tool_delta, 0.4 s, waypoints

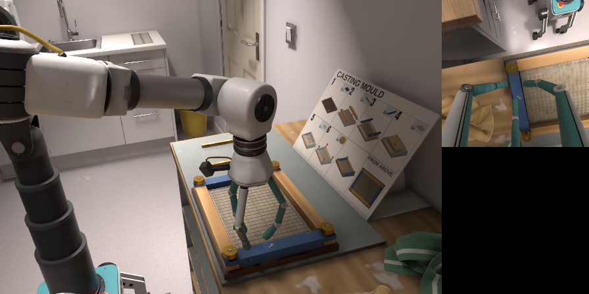R 36 515 577, 1 100 0, 43 0 90, 42, tips 0 -28 199, 24 13 199, -23 14 199. Base. Camera 1459, -3 47 88, 100 6 0

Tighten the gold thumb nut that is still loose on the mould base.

R535469499500500409499t500500500i500500500m500501500 B500500500
